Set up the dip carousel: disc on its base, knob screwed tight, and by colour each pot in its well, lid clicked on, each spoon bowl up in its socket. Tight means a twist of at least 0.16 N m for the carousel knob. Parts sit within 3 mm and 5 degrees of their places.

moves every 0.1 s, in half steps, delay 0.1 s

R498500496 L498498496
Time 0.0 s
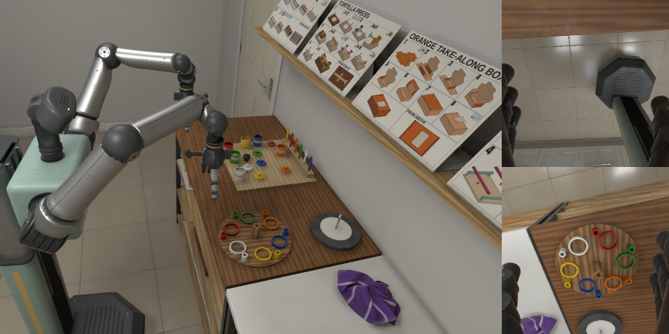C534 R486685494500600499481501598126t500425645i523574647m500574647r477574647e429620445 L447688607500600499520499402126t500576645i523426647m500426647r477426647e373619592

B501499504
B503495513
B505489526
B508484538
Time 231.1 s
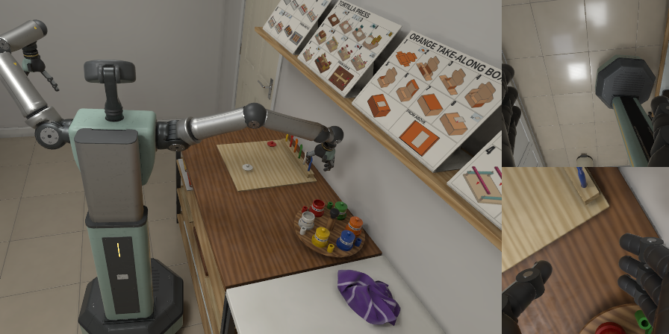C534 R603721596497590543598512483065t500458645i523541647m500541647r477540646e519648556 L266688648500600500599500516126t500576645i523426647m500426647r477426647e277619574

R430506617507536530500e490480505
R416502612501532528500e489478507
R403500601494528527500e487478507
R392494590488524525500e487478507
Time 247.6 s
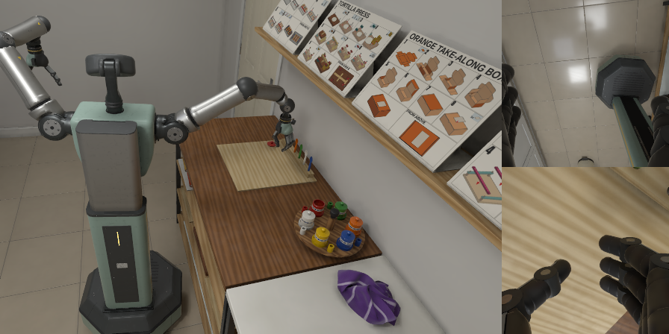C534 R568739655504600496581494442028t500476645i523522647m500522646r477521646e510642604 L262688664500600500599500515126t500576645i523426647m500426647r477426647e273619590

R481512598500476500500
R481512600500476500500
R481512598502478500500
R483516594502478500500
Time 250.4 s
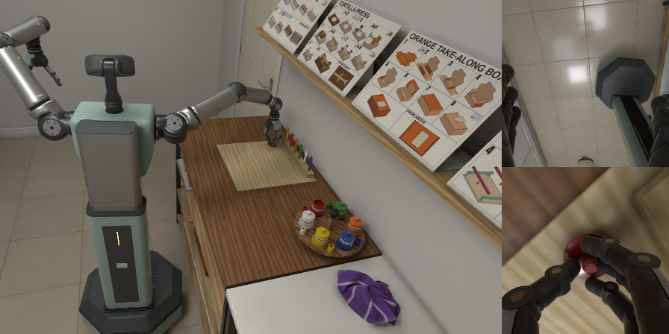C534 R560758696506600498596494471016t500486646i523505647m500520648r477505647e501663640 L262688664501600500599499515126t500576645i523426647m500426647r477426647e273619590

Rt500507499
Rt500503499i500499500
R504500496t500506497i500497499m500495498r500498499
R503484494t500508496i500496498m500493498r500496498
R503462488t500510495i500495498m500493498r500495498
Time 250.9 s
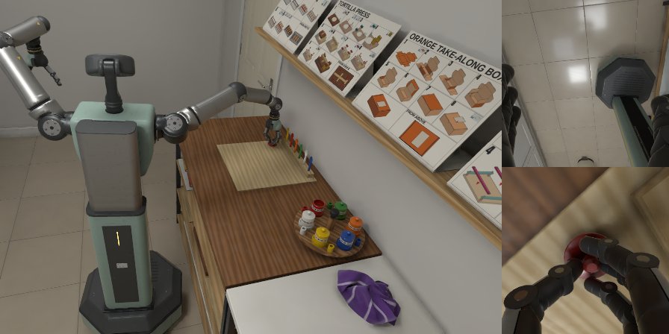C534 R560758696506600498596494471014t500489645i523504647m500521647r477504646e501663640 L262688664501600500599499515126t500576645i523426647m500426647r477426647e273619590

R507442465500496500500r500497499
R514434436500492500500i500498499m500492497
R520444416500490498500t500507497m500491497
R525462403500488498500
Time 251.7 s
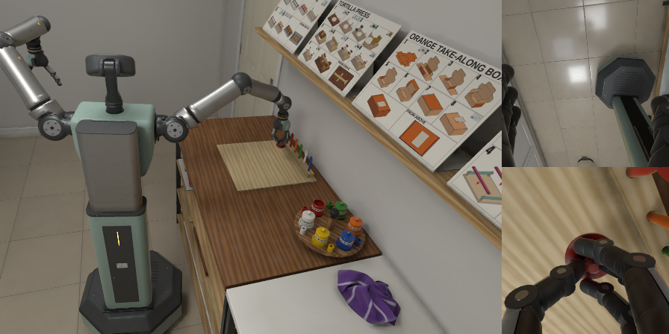C534 R569742667507600499598493482012t500492644i523499644m500521647r477500645e505643619 L263687664501600500599499515126t500576645i523426647m500426647r477426647e273619590

R528488395500490500500e496470456
R528488395498490500500e496476462
R528490395498490500500e495478468
R529492397500490500500e492482479
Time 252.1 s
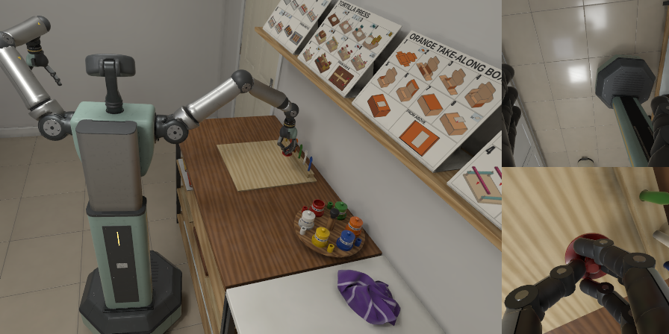C534 R575741644507600499599493490012t500492644i523499644m500521647r477500645e505636608 L262687664501600500599499515126t500576645i523426647m500426647r477426647e273619590

R529490397500490500500e493488489
R527488397500490500500e497494490 L498500498
R528488395500490500500e503500492
R528490395500490500500e509508491
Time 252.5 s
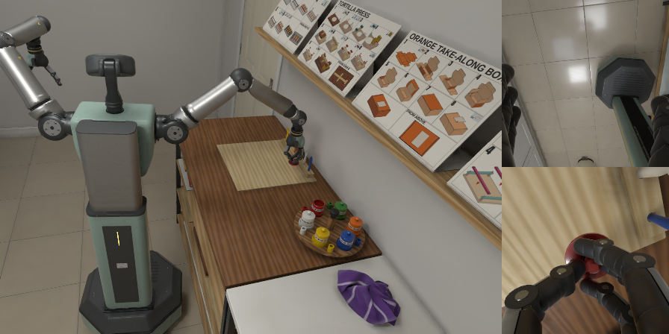C534 R582739622507600499600493497012t500492644i523499644m500521647r477500645e503633604 L262688664501600500599499515126t500576645i523426647m500426647r477426647e273619590

R528492395500490500500e515516491
R528492395500490500500e521524486
R529490397500490500500e526530479
R529490397502488500500t500506498m500490497e531534469
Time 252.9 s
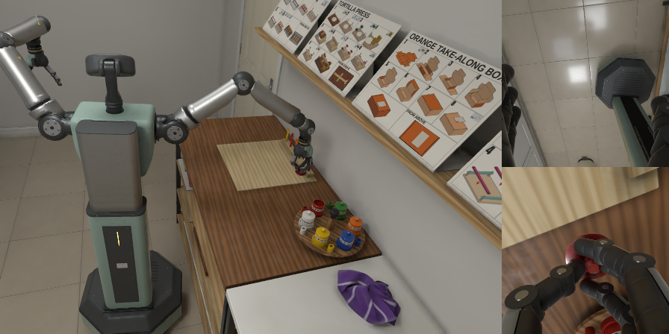C534 R588737599507600500600494505012t500492644i523499644m500521647r477500645e507636601 L263688664501600500599499515126t500576645i523426647m500426647r477426647e273619590

R528490395502488500500e532538459
R528490395500490500500
R528488395500490500500
R528488395500490500500
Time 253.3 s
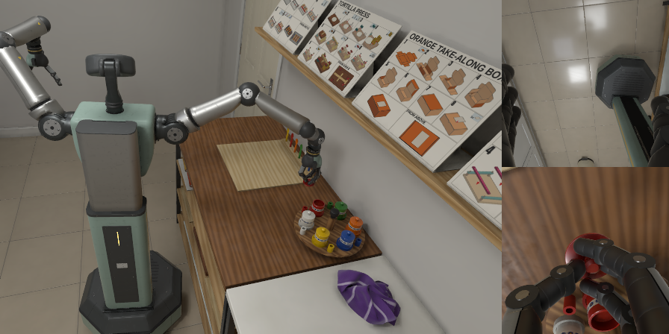C534 R595736577506600501599494513012t500492644i523499644m500521647r477500645e514644591 L263688664501600500599499515126t500576645i523426647m500426647r477426647e273619590

R527490397500490498500
R525490405500492498500
R519492424498494500500
R513496447498494500500
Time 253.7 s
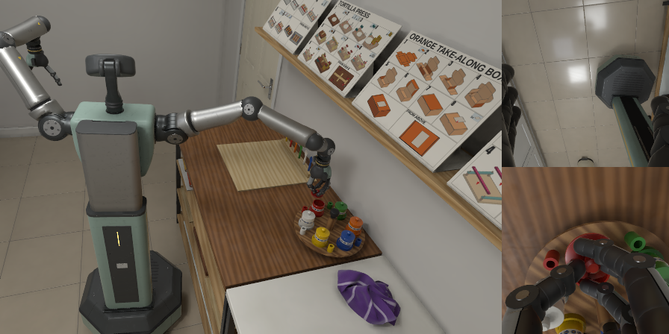C534 R601734555506600502598493521012t500492644i523499644m500521647r477500645e517651573 L262688664501600500599499515126t500576645i523426647m500426647r477426647e273619590

R506498473
hold
hold
hold
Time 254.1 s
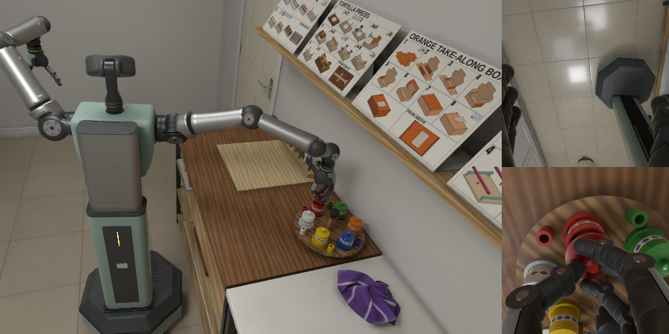C534 R603734548506600501597494523012t500492644i523499644m500521647r477500645e518655567 L263688664500600500599499515126t500576645i523426647m500426647r477426647e273620590

hold
R500498498
R500504498
R498516496
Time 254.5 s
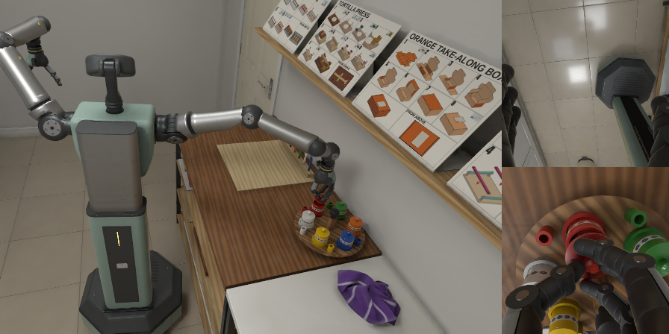C534 R603734549506600501597494523012t500492644i523499644m500521647r477500645e518655567 L263688664500600500599499515126t500576645i523426647m500426647r477426647e273619590

R496524496
R496520498
R498514500
R498510498
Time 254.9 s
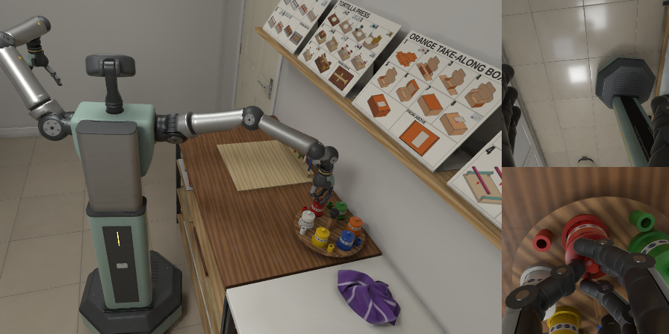C534 R603738549506600501597494523012t500492644i523499644m500521647r477500645e518656567 L263688664500600500599500515126t500576645i523426647m500426647r477426647e273619590

R496508498
hold
hold
hold
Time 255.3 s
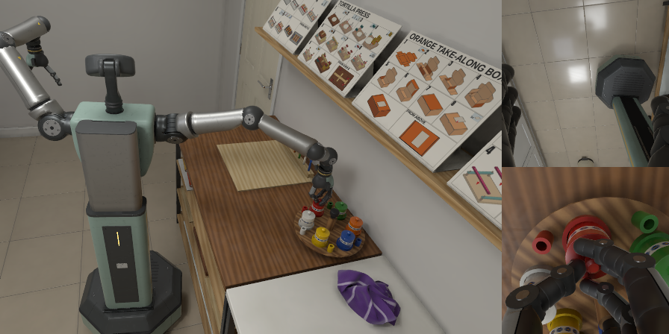C534 R602740549506600501597494523012t500492644i523499644m500521647r477500645e519657568 L262688664501600500599499515126t500576645i523426647m500426647r477426647e273619590

R500498500
R500494498
R498492498
R498490498
hold
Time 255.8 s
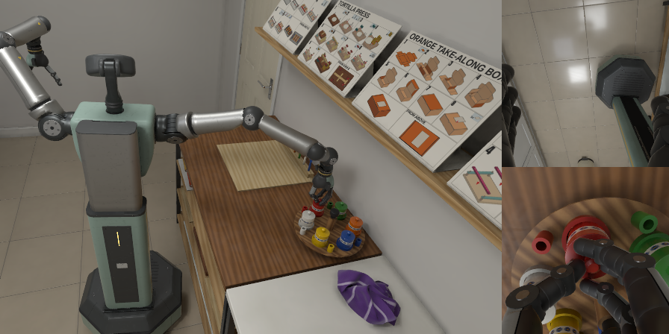C534 R603739549506600501597494523012t500492645i523499644m500521647r477500645e519657568 L263688664500600500599500515126t500576645i523426647m500426647r477426647e273619590

hold
hold
hold
R498498498
R498500498t500504498m500492498
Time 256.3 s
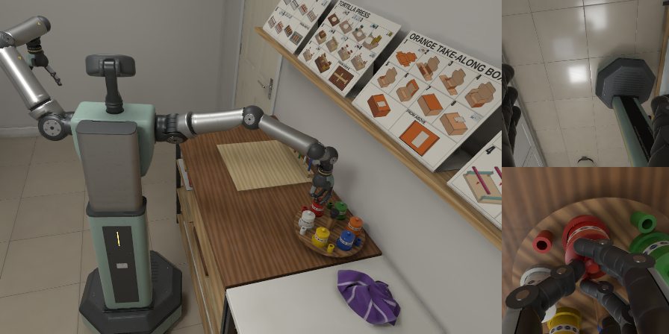C534 R602739549506600501597494523012t500492645i523499644m500521647r477500645e518656568 L263688664500600500599500515126t500576645i523426647m500426647r477426647e273619590

R498502498t500501499m500497499
Rt500499500m500501500
Ri500501500r500501500
Rt500499500i500502500m500501500r500502500
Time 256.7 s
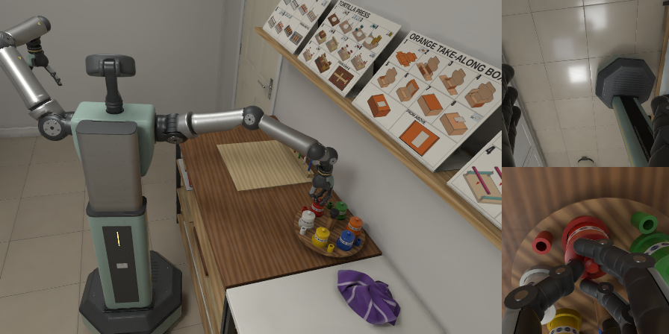C534 R602739549506600501597494523015t500490645i523499644m500522647r477500645e519657568 L263688664500600500599500515126t500576645i523426647m500426647r477426647e273619590

R498494498m500501500
R498490498t500497500i500504500m500503500r500504500
R498474498t500493500i500510501m500506500r500510501
R498458500500502500500t500490500i500517502m500508500r500516502
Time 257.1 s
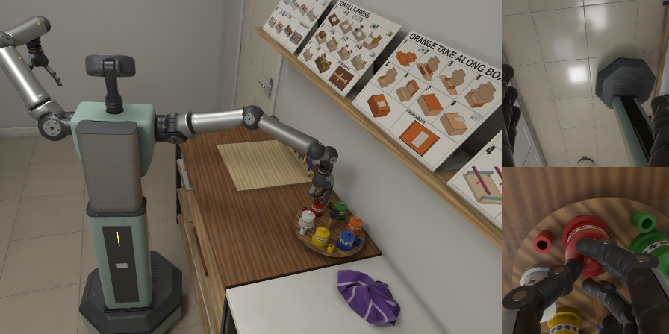C534 R602738549506600501597494523019t500488645i523502644m500525647r477503645e518656568 L262688664500600500599499515126t500576645i523426647m500426647r477426647e273619590

R497456506502508502500t500489500i500518502m500509500r500517502
R495464514504514502500m500505499r500512501
R497480510502512500500t500495500m500502499r500507500
R496492502i500503500m500499499
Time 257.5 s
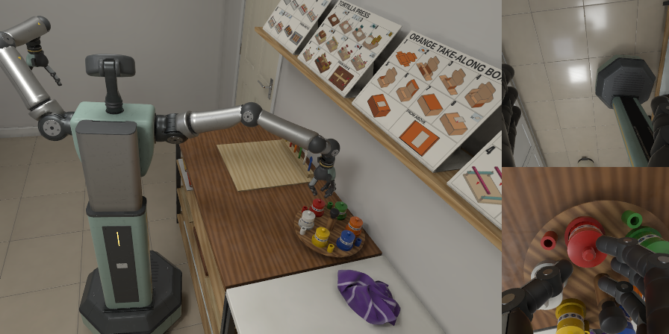C534 R602730551506600502598494516037t500478645i523520646m500533647r477520647e517653567 L262688664500600500599499515126t500576645i523426647m500426647r477426647e273620590

Ri500502500m500498500
Rm500497500
R498498500502502500500t500497500i500503500m500499500r500503500
R496492516504516502500
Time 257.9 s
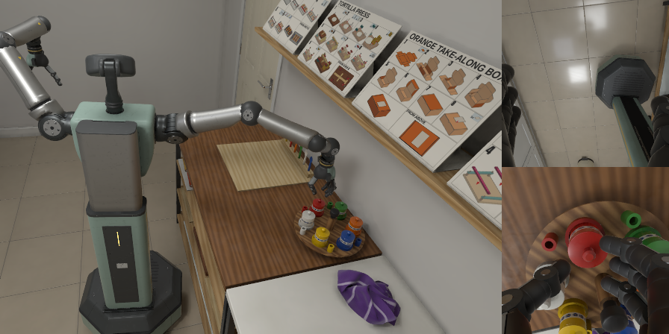C534 R602729551506600502599494515037t500476645i523522646m500531646r477522646e516652568 L263688664500600500599500515126t500576645i523426647m500426647r477426647e273619590

R493488537506530503500m500499500
R492490547506536503500m500498500
R492494549506538503500
R492496547506538503500m500497500
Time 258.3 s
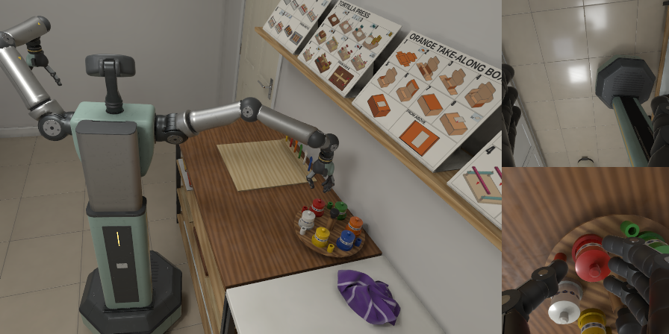C534 R601728560504600504600496493038t500474645i523525646m500530646r477525646e516649571 L262688664500600500599500515126t500576645i523426647m500426647r477426647e273619590

R492498547506538503500m500497500
R492498549508536503500m500497500
R492498549508536503500m500497500
R492498547507538505500
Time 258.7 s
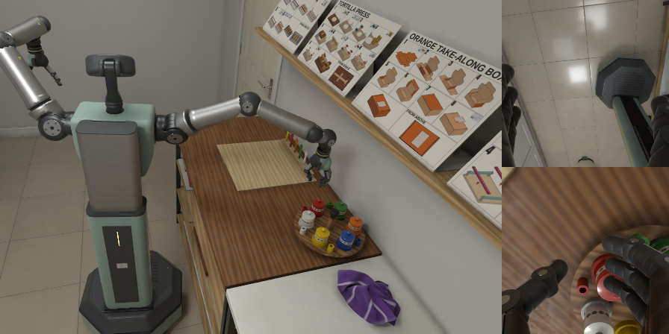C534 R600728571504600508594499465035t500474645i523525646m500526646r477525646e514645575 L263688664500600500599500515126t500576645i523426647m500426647r477426647e273619590

R492498547507538505500
R492498547507536505500
R492498547507536505500
R492498547507536505500
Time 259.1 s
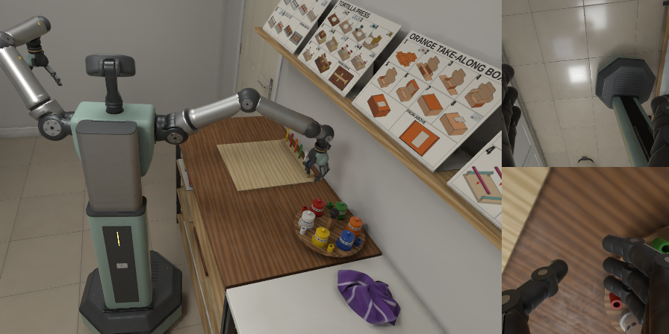C534 R599728582502599512580505440034t500474645i523525646m500525646r477525646e513643578 L262688664500600500599500515126t500576645i523426647m500426647r477426647e273619590

R492496547507536507500
R492496549507538507500
R492498549507538507500
R492498547505536508500
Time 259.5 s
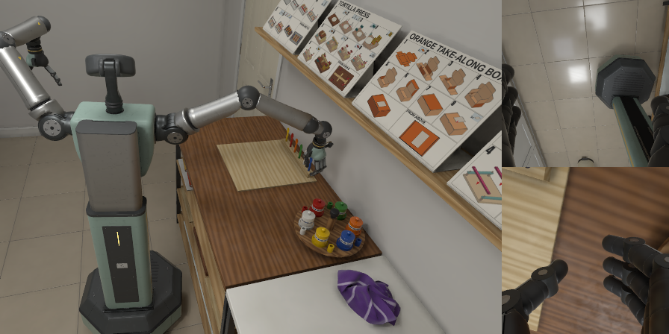C534 R597728593501599516559512420034t500474645i523525646m500525646r477525646e512641580 L262688664500600500599500515126t500576645i523426647m500426647r477426647e273619590

R492498547505536508500
R492498547505536508500
R492498547505536508500
R492498547505536510500
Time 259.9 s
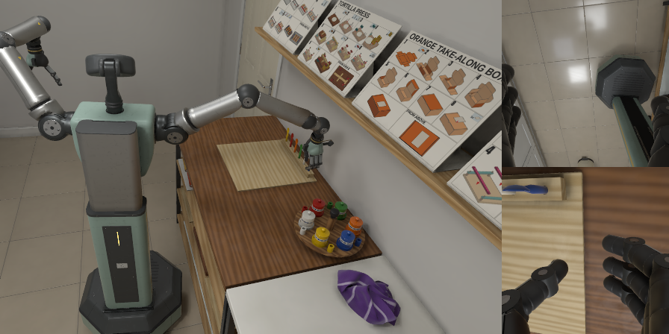C534 R596728604500598519533517407034t500474645i523525646m500525646r477525646e512640582 L262688664500600500599500515126t500576645i523426647m500426647r477426647e273619590

R492498547507536509500
R492498547507536509500
R492496547505536510500
R492496547505536510500
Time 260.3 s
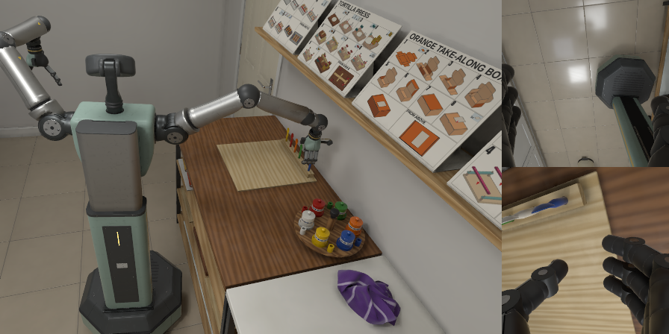C534 R595728615499597523505523403034t500474645i523525646m500525646r477525646e512641583 L263688664500600500599500515126t500576645i523426647m500426647r477426647e273619590

R492498547505536510500
R492498549505536512500
R492498549503536512500
R492498547503536512500
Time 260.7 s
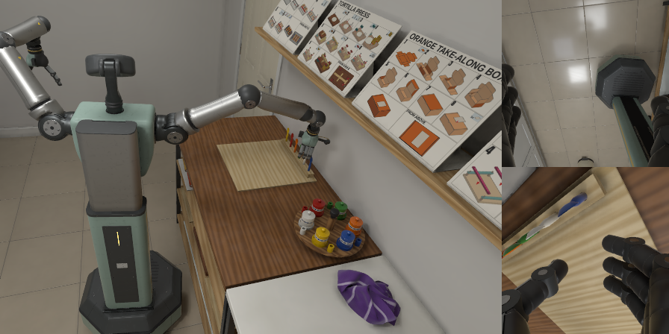C534 R594728626497596526476525406034t500474645i523525646m500525646r477525646e513642585 L262688664500600500599499515126t500576645i523426647m500426647r477426647e273619590

R492496547505536512500
R492496547505536512500
R492498547503536512500
R494498547503536512500
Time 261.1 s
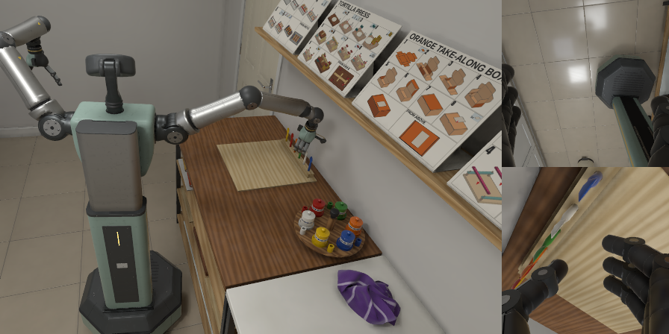C534 R592728637496595529449524417034t500474645i523525646m500525646r477525646e514644588 L262688664500600500599500515126t500576645i523426647m500426647r477426647e273619590

R492498547503536512500
R492498547503534514500
R492498547505534514500
R492498547505534514500
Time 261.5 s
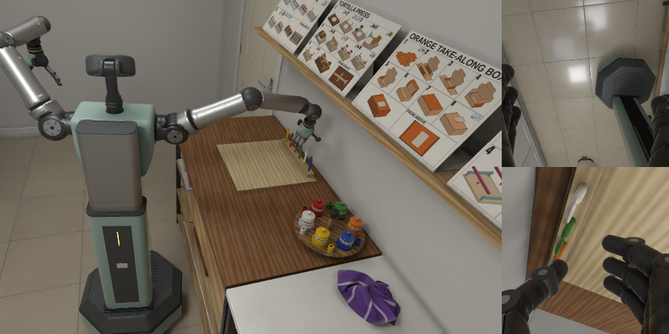C534 R591728648495594532427519434034t500474645i523525646m500525646r477525646e516647592 L262688664500600500599500515126t500576645i523426647m500426647r477426647e273619590

R492496547503534514500
R492498547503536516500
R492498547503536516500
R492498547503534516500
